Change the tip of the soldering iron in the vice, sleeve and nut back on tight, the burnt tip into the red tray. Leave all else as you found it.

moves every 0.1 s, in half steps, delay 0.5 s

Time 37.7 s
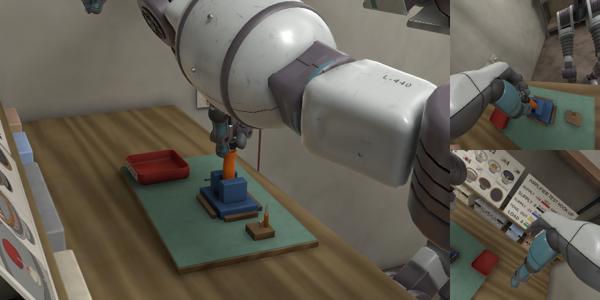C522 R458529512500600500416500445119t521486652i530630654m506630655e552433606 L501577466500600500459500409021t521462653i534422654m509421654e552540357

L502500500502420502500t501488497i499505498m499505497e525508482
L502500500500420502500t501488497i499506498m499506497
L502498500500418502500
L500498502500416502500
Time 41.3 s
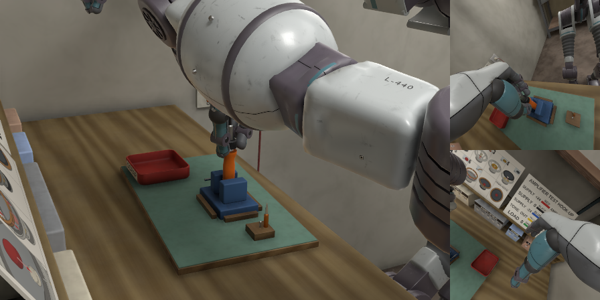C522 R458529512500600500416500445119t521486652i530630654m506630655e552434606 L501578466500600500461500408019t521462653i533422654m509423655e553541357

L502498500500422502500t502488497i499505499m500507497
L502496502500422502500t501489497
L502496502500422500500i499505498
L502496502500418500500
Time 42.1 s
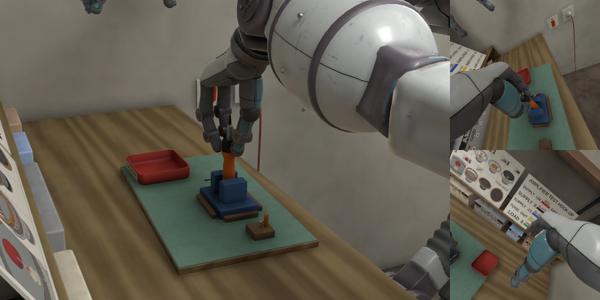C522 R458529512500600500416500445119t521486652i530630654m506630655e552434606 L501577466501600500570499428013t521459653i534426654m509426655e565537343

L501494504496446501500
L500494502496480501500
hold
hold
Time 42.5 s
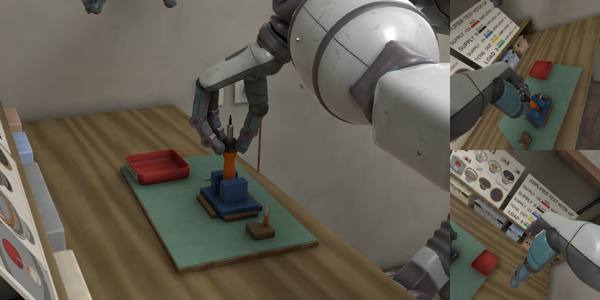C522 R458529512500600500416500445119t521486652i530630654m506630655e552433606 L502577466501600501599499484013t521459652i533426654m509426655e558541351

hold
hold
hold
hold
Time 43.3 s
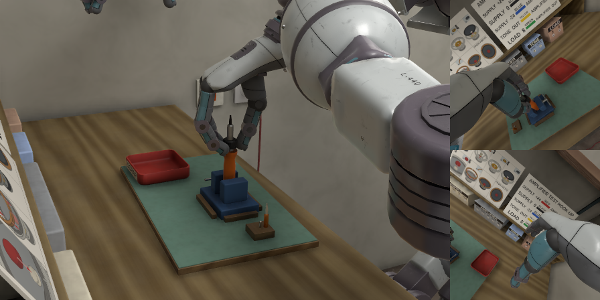C522 R458529512500600500416500445119t521486652i530630654m506630655e552433606 L502577467500600500596500527013t521459653i533426654m509426655e549543363

L500500500
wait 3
L500496500500506500500t501493498i499504499m500505498e502484491
L500494500500520500500t500498500i500501500m500501500e510470478
L500494500500552500500t500501500i500499500m500499500e534468448
L502496500502582500500
L502498498502594500500i500499500m500499500e566484427
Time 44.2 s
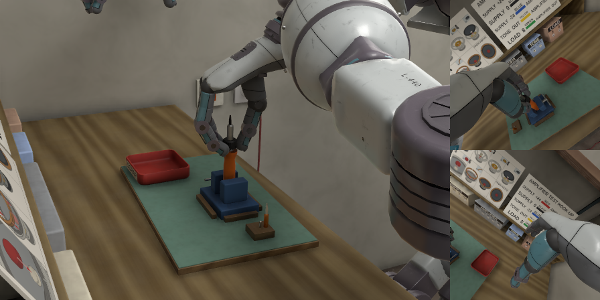C522 R458529512500600500416500445119t521486652i530630654m506630655e552433606 L502577466500600500596500527013t521459653i533426654m509426655e549543363

L502500498502592500500t500501500i500499500m500499500
L500500498504586499500t500503500i500497500m500497500
L498500498504582499500t500506500i500493500m500491499e534486466
L498500498504578499500m500490499
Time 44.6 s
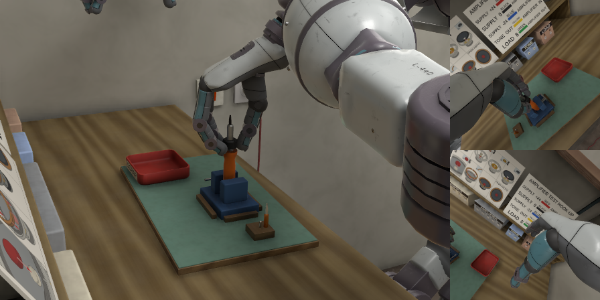C522 R458529512500600500416500445119t521486652i530630654m506630655e551433606 L501577467500600499600500509016t521461653i533425654m509425655e552539357

L498500500504576499500i500497500m500495499
L498502498502576500500m500501500
L498504498502578498500m500502500
L498504500502582498500e467502529
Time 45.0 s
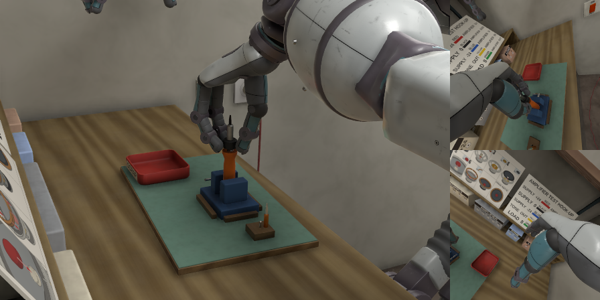C522 R458529512500600499416499445119t521486652i530630654m506630655e552433606 L502577466500600498583499445019t521462653i534423654m509423655e563535345

L498502502500586498500
L498502500500592498500
L498502502500586498500t500499500i500501500m500502500e446512561
L498500502500550498500t500496500i500504500m500505500
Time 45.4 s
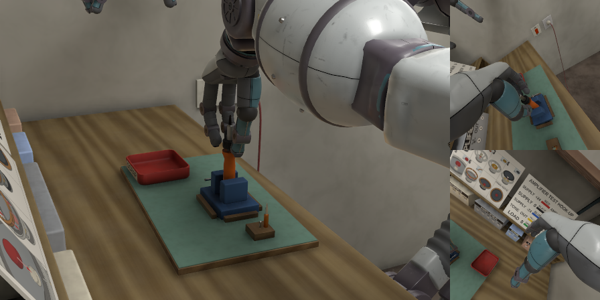C522 R458529512500600500416500445119t521486652i530630654m506630655e552433606 L501577466499600499540499408030t521467653i534417654m509416654e564533344

L500500502498512498500
L504502499498492498500i500504500m500505500
L502500498500476498500t500497500i500504500m500505500
L502500498500442500500i500504500m500505500e536490458
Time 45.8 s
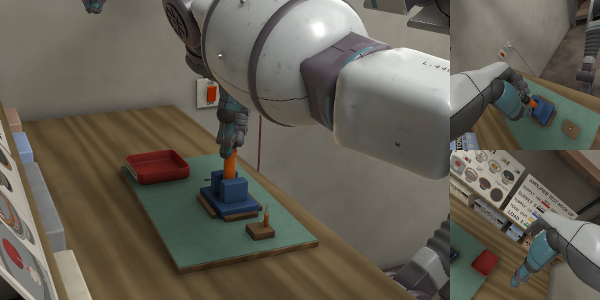C522 R458529512500600500416500445119t521486652i530630654m506630655e552433605 L501577466499600500477500403030t521467653i534417654m509417654e556536352

L502500500500416500500t500497500i500504500m500505500
L504498499500414500500t500497500i500499500m500505500
L502498500502420502500t500501500i499500500m500501499e540468459
L502500500502424502500t501496499i499502499m500503498e532478469
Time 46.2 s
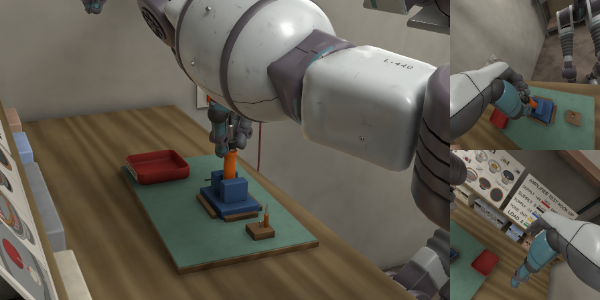C522 R458529512500600500416500445119t521486652i530630654m506630655e551433606 L501578466500600500459500409021t521463653i534421654m509422654e552536356

L504498499502426502500t502491498i499505499m499505498e526502478
L504498499500426502500t502488497i499507498m499507497
L502498502500424502500
L502498502500422500500i499507498m500508497
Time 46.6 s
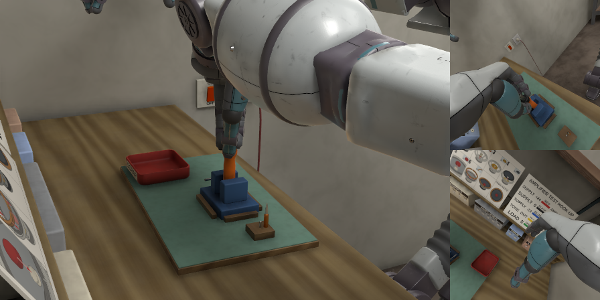C522 R458529512500600499416499445119t521486652i530630654m506630655e552434606 L501578466501600499510499401015t521461653i534425655m509426655e560532347

L502496502500418500500t501489497m500507497
L503496503498412500500e454510543
L503496503498406500500
L501496504498402500500e427510579
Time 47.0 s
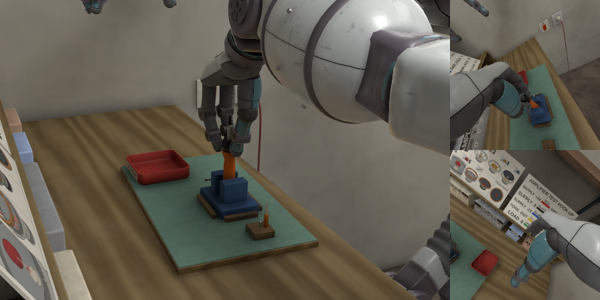C522 R458529512500600500416500445119t521486652i530630654m506630655e552433606 L501577466501600500561499421014t521460653i533425654m509427655e565530342

L501496504496416501500
L501496504496452501500
hold
L502496500
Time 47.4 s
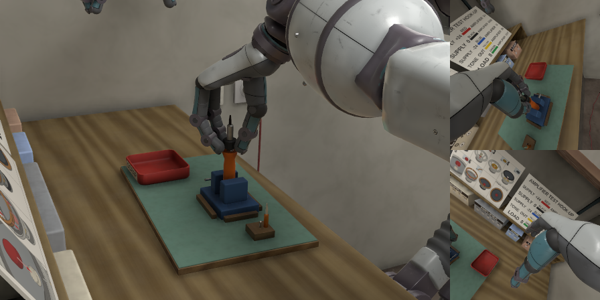C522 R458529512500600500416500445119t521486652i530630654m506630655e552433606 L501577466501600501595499470013t521460653i533425654m509427655e560533347

hold
L500500500500500500500
hold
hold
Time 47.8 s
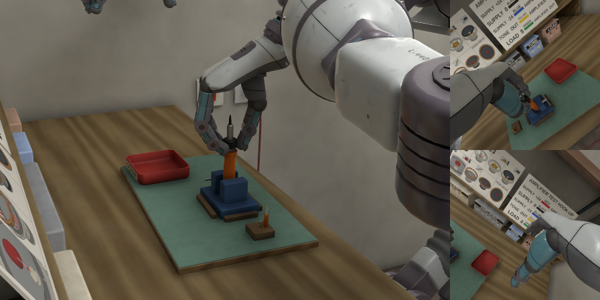C522 R458529512500600500416500445119t521486652i530630654m506630655e552433606 L501577467500600501597499526013t520460653i533426654m509427655e548536360

hold
L500500500
hold
hold
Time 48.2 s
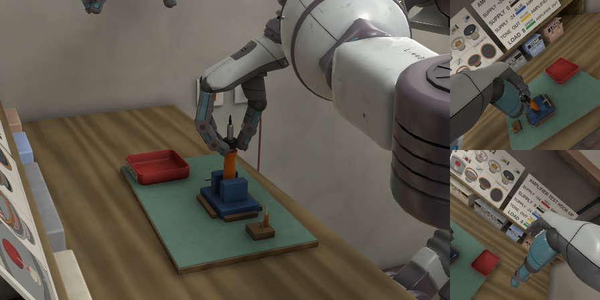C522 R458529512500600500416500445119t521486652i530630654m506630655e552433606 L501577466500600500596500527013t520460653i533426654m509427655e548536361

hold
L500498502500506500500t502491498i499504499m500506498
L500494502498520500500t501497499i500502499m500502499
L500496502500552500500t500501500i500499500m500499500
L500498500500582500500e559482430
L502498498502592500500i500499500m500499500
L502498498502592500500t500501500i500499500m500499500
L500498500504586499500t500503500i500498500m500497500e547486453
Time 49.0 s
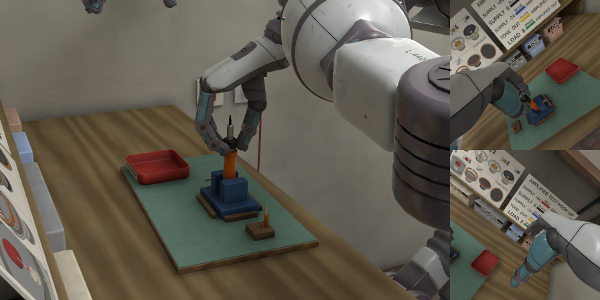C522 R458529512500600500416500445119t521486652i530630654m506630655e552434606 L501577466500600500597500525013t521460653i533426654m509427655e548536360

L498500500504580499500t500506500i500494500m500492499e531462465
L498500498504574499500m500490499
L498500498504572499500t501503500m500494499
L500502498502572500500m500499500
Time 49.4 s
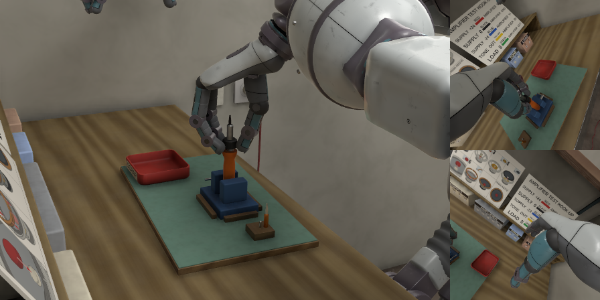C522 R458529512500600499416499445119t521486652i530630654m506630655e552434606 L501577466500600498597499474017t521461653i534424655m509425655e558533349

L498502498502572498500
L498502500502576498500e474554532
L498502502500580498500
L498502502500586498500
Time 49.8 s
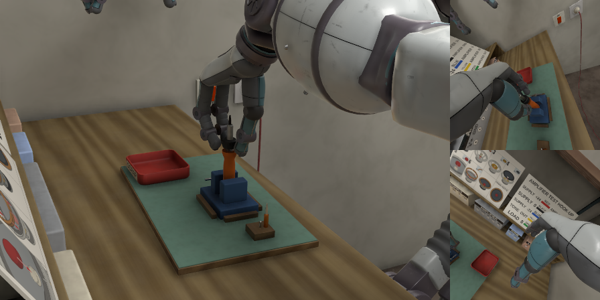C522 R458529512500600500416499445119t521486652i530630654m506630655e552434606 L501577466500600499565499424028t520466653i534418655m509418654e564526342

L498500502500592498500i500501500
L498502502500566498500t500496500i500505500m500504500
Li500505500m500505500
L502500500498498498500t500496500i500506500m500505500
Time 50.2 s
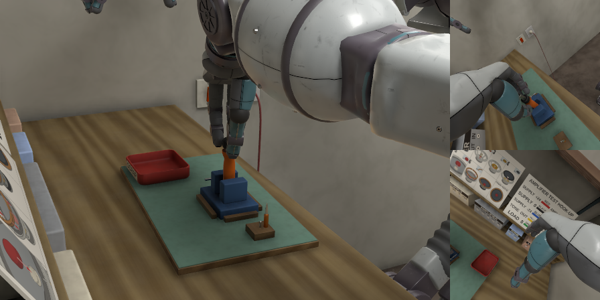C522 R458529512500600500416500445119t521486652i530630654m506630655e552433606 L501577466499600500516500401030t521467653i534417655m509417654e562532345

L504498499498484498500t500497500i500506500m500505500
L502500498498456498500t500497500i500506500m500505500
L500502498500424500500t500497500i500501499m500505500e548486447
L502500498502412500500t500497500m500505500
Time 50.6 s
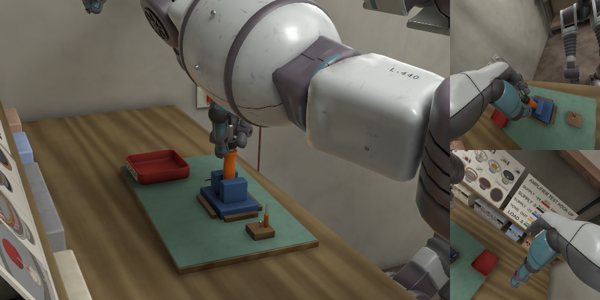C522 R458529512500600500416500445119t521486652i530630654m506630655e552434606 L500577466499600501458501409028t521466653i534419655m509418654e552538356

L503498497502414502500t500500499i499503499m500501500
L502500500500420502500t500496499i499507499m500502498
L502498502500422502500t501491497i499509498m500505497e526496476
L502498500502422502500t502488497m499506497
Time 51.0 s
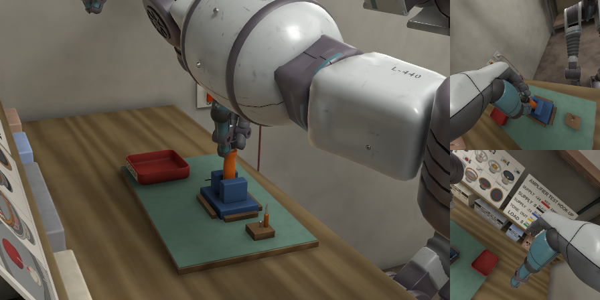C522 R458529512500600500416500445119t521486652i530630654m506630655e552434606 L501577466500600499471499404017t522462653i534425655m509424654e554537354

L502498500502422502500
L502496500500422500500
L502496502498418500500i498507498
L500496502498412502500
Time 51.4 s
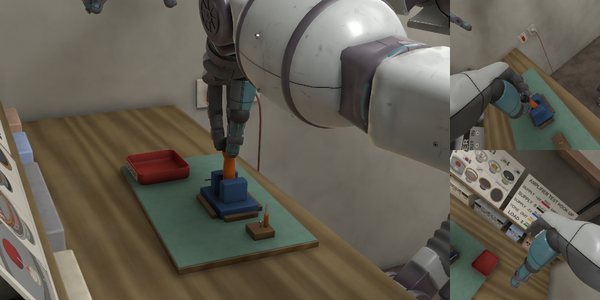C522 R458529512500600499416500445119t521486652i530630654m506630655e552434606 L501578466501600499533499406015t521461653i534426655m509426655e563532344

L500496502498406502500e443510557
L500496502498402500500
L500494502498410500500e431510580
L500494502496446501500
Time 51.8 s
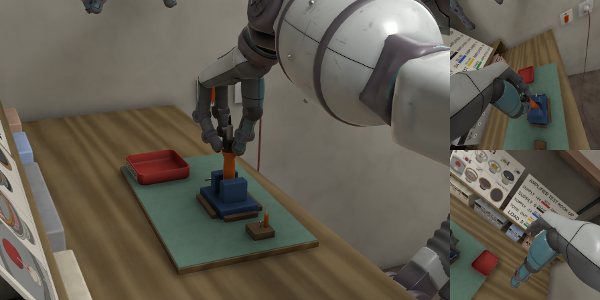C522 R458529512500600500416500445119t521486652i530630654m506630655e552434606 L501577466501600500579499439012t521459652i535427655m508426654e564534344

L500494502496480501500
hold
hold
L500500500500500500500
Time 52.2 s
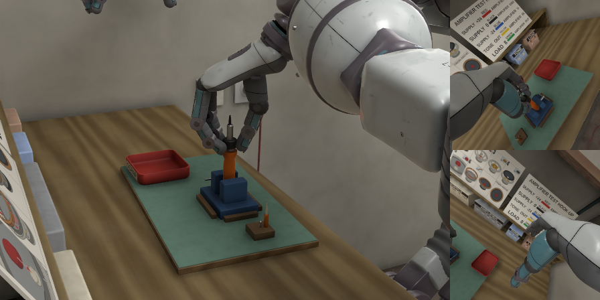C522 R458529512500600500416500445119t521486652i530630654m506630655e552433606 L501577466501600501600499503012t521459653i534426655m508427654e554538355

hold
hold
hold
hold
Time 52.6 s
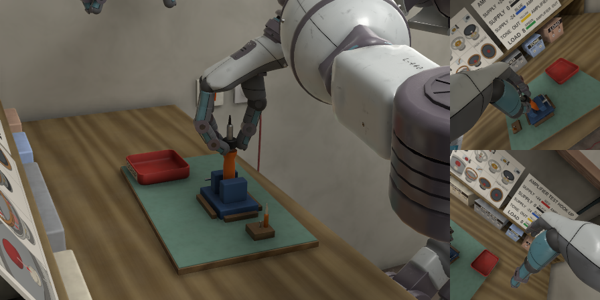C522 R458529512500600500416500445119t521486652i530630654m506630655e552434606 L501577467500600500596500527012t521459653i534427655m508427654e548539361

L500496500500506500500t501494499i499505499m500503499
L500494502500520500500t500499500i500501500m500501500
L500496500500552500500t500501500i500499500m500499500
L500498500500582500500e557480431
L502498500500594500500i500499499m500499499
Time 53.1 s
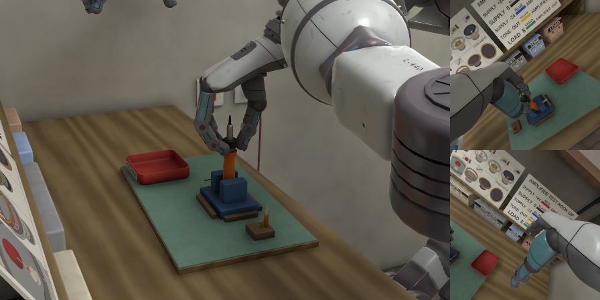C522 R458529512500600500416500445119t521486652i530630654m506630655e552434606 L501577466500600500596500527012t521460653i534427655m508427654e548539361

L502498498502592500500t500500499i500499500m500499500
L500500498504586499500t500504500i500496500m500496500e549484451
L500500498504582499500t500507501i500490500m500491500e533466464
L498502498504578499500t501506501i499493500m501493500e518466478
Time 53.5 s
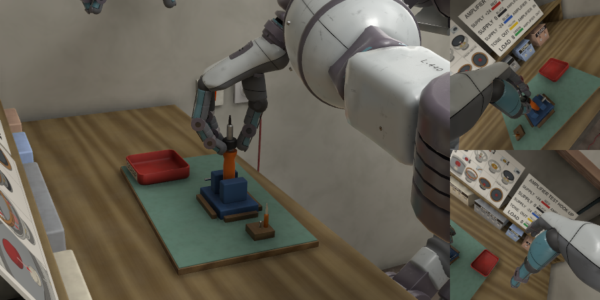C522 R458529512500600499416500445119t521486652i530630654m506630655e552434606 L501577467501600499600499500016t520462653i534426655m508426654e552538357

L498500498504574499500t501503500
L498502498502574500500t501500500
L498502498502576498500
L498504500502578498500e472542533
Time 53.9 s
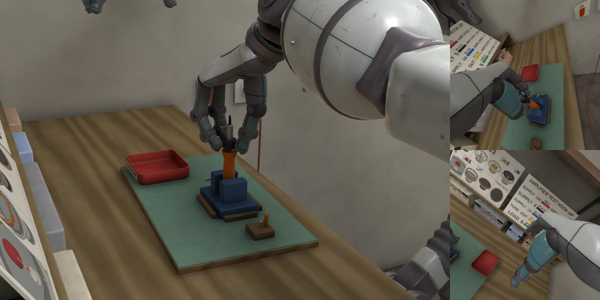C522 R458529512500600499416499445119t521486652i530630654m506630655e552434606 L501577466500600498579499438021t521463653i534422655m508423654e562533345

L498502500500580498500
L498504500500588498500
L498502502500590498500t500498500i500504499m500501500
L501500504500558498500t500495500i500507499m500505500
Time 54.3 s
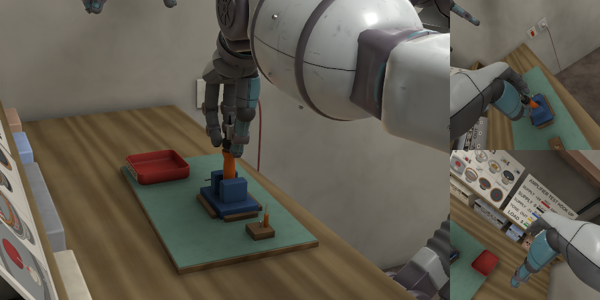C522 R458529512500600500416500445119t521486652i530630654m506630655e552434606 L501577466499600499540500408031t521468653i533416655m509417654e564529343

L500500502498518498500t500495500
L502500498498494498500t500495500i500504500m500505500
L502500500500480498500t500496500i500504500m500505500
L502502500500450498500t500496500i500504500m500505500e529486465
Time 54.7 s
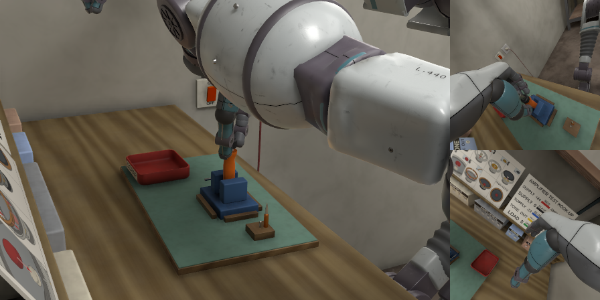C522 R458529512500600500416500445119t521486652i530630654m506630655e552434606 L501577466499600501472500404030t522467653i533416655m509417654e556536351

L502502500500420500500t500501500i501500500m500505500
L503500497500412500500i500499500m500505500
L503500497500416502500t501496499i500502500m500501500
L502500500500420502500t501490498i499504499m500503498
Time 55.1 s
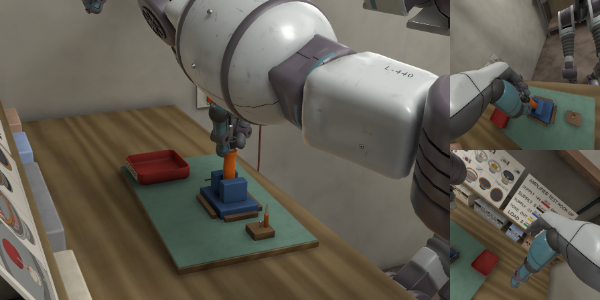C522 R458529512500600500416500445119t521486652i530630654m506630655e552434606 L501577466500600500461500408018t522461653i533423654m509423654e552538356

L502500500502422502500t501486496i499507498m499505496e526500478
L502498502502424502500t501486496m499506497
L502498502500422502500
L502498502500420500500
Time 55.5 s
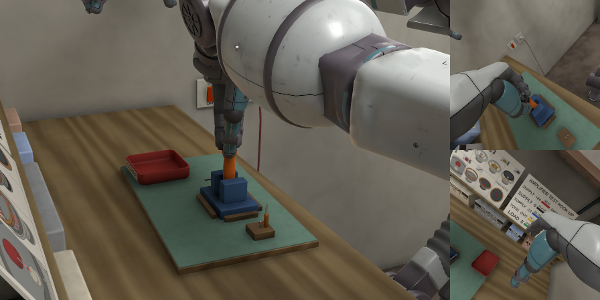C522 R458529512500600499416500445119t521486652i530630654m506630655e552434606 L501577466501600499515499401016t521462653i534424655m509426655e560534347

L501496504500418500500i499506498
L501496504498412500500m500507497
L501496504498406502500e438510564
L499496504498402502500
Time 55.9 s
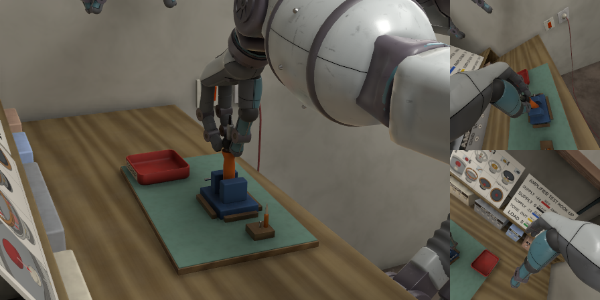C522 R458529512500600500416500445119t521486652i530630654m506630655e552434606 L501577466501600500561499421013t520459653i534426654m509426654e565532343

L499494504498416500500e433506580
L498494502496452501500
L500496502
Lt504487496
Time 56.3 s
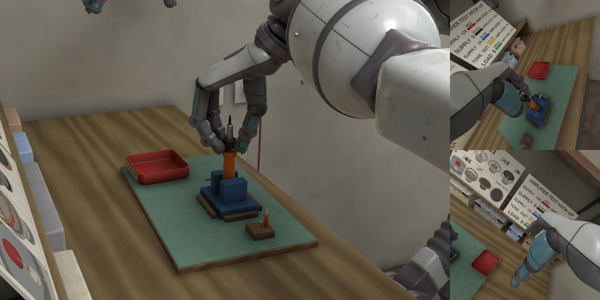C522 R458529512500600500416500445119t521486652i530630654m506630655e552434606 L501577466501600501598499479013t520459653i534426654m509426655e560535348

hold
hold
hold
hold
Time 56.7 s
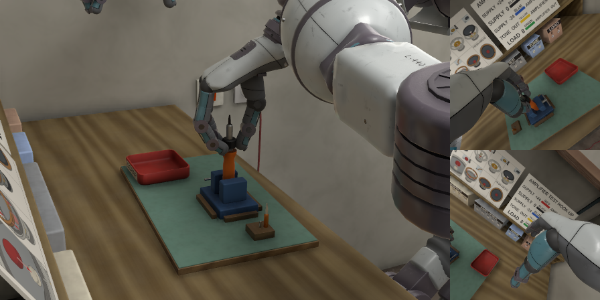C522 R458529512500600500416500445119t521486652i530630654m506630655e552433606 L501577467500600501596500527013t520459653i534426654m509426655e548538361

L500500500
hold
hold
hold
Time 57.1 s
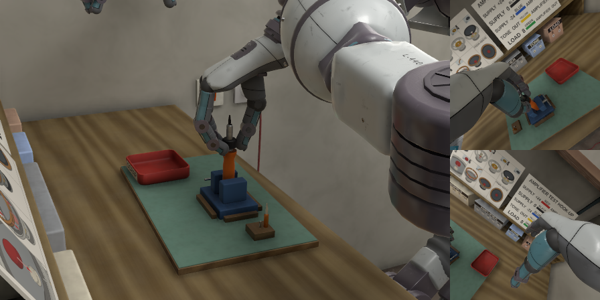C522 R458529512500600500416500445119t521486652i530630654m506630655e552434606 L501577467500600500596500527013t521459653i534426654m509426655e548537361

hold
L500500500
hold
hold
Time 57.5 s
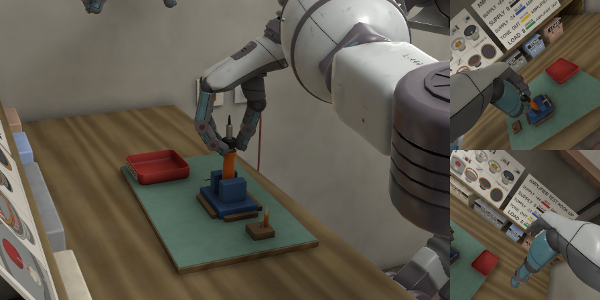C522 R458529512500600500416500445119t521486652i530630654m506630655e552434606 L501577466500600500596500527013t521459653i534426654m509426654e548537361

hold
L500496502500506500500t501492498i499504499m500504499
L500494502500518500500t500499500i500501500m500501500
L500496500502550500500t500501500i500499500m500499500
L500498500502582500500e560482428
L502498498502594500500t501500500i500499500m500499500
L502498498502594500500t500501500i500499500m500499500
L500500500502588500500t500504500i500496500m500496500
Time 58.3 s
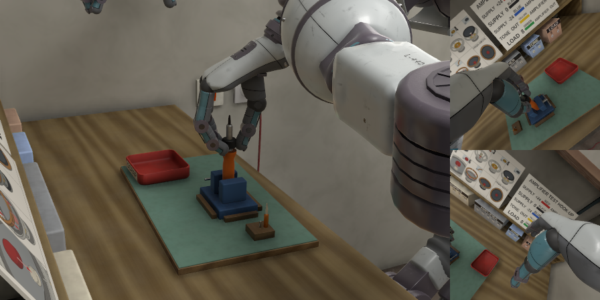C522 R458529512500600500416500445119t521486652i530630654m506630655e552434606 L501577467500600499597500523013t521459653i534425655m509426655e548537361

L498500500504580499500t500506500i500493500m500491499e530466467
L498500498504576499500m500491499
L497498497502576500500i499497500m500495500
L498502498502574500500m501500500
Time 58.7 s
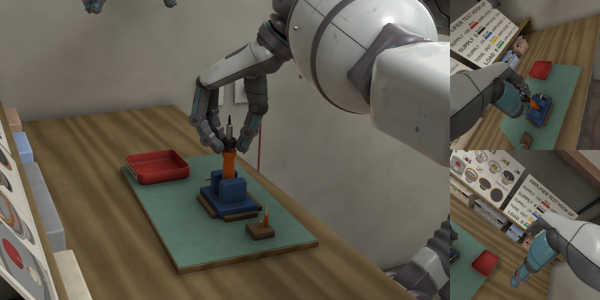C522 R458529512500600499416499445119t521486652i530630654m506630655e552434606 L502577466500600499594499466017t521461653i534423655m509424655e558534349

L498502498502574498500m500502500
L498502500502578498500
L498500500502582498500e462524541
L498502500500588498500
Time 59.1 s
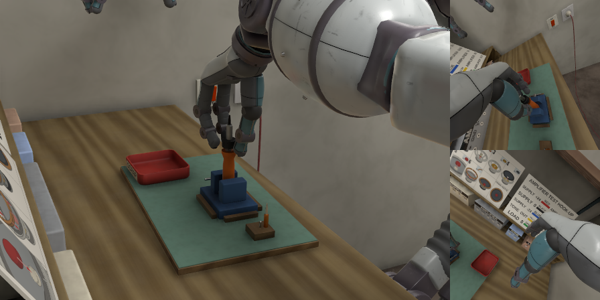C522 R458529512500600500416499445119t521486652i530630654m506630655e552434606 L501577466500600499558499419030t521466653i534417655m509415654e564528342

L498502502500590498500t500499500i500502500m500501500e442512564
L501502504500558498500t500495500i500505500m500504500
L500500502498518498500i500505500m500504500
L502500498498494498500t500496500i500505500m500504500
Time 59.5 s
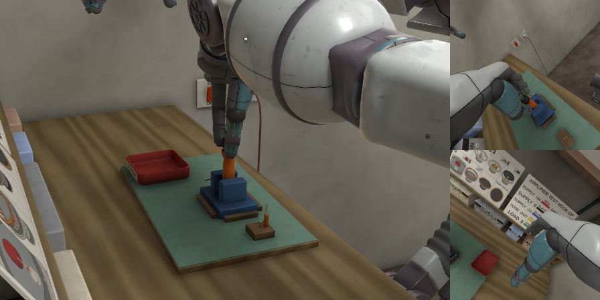C522 R458529512500600500416500445119t521486652i530630654m506630655e552434606 L501577466499600500505500400030t521467653i533417655m509417654e561531346

L502500498498482498500t500496500i500505500m500504500
L502502498500452498500t500496500i500505500m500504500
L500502500500422500500t500496500i500503500m500504500e546480447
L502500500500414502500t500501500i500500499m500505500
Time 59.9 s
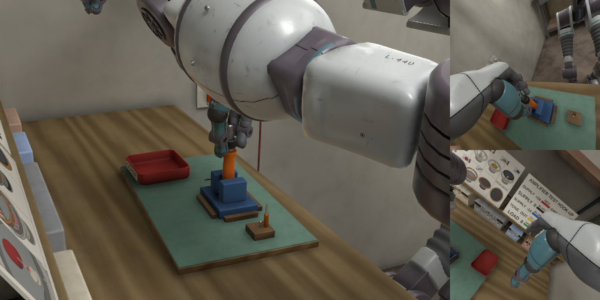C522 R458530512500600500416500445119t521486652i530630654m506630655e552433606 L501577467500600501457501410024t521464653i533420655m509419654e552535356

L504498499500418502500t501496499i500503499m500501500
L502500500502422500500t502491497i499506498m500502498
L502500500502426502500t502486496i499508498m500505497e528496476
L502498500502426502500
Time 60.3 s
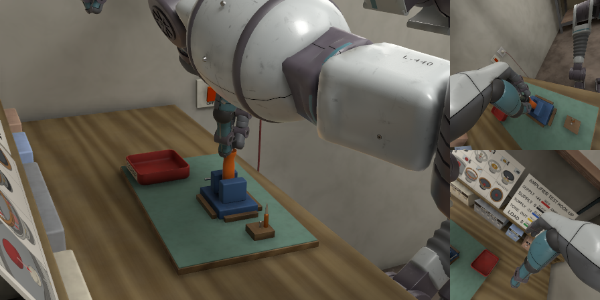C522 R458529512500600499416500445119t521486652i530630654m506630655e552433606 L501577466501600499481500402015t521460653i534425655m509424654e554534353

L502498500500426502500
L502498502500424502500
L500496502500422502500t503489497
L500496502498416500500
